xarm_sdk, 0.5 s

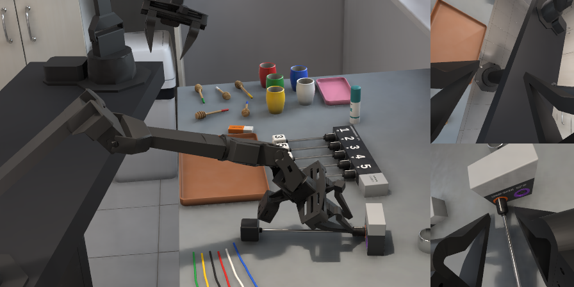R 696 -200 820, 63 14 -76, 3 -99 -16, 36. L 303 136 1037, -14 -65 -74, -93 -18 33, 66. Camera 651 -1316 1569, -15 88 -46, 99 14 -6
right.set_servo_cartesian([696.3, -200.0, 820.0, -168.4, -39.0, -5.8])
right.set_gripper_position(460)
left.set_servo_cartesian([302.7, 135.8, 1037.3, 156.0, -35.5, -64.8])
left.set_gripper_position(850)

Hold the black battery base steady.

right.set_servo_cartesian([700.3, -197.7, 816.3, -168.2, -39.2, -5.9])
left.set_servo_cartesian([302.5, 135.6, 1037.5, 156.0, -35.5, -64.8])
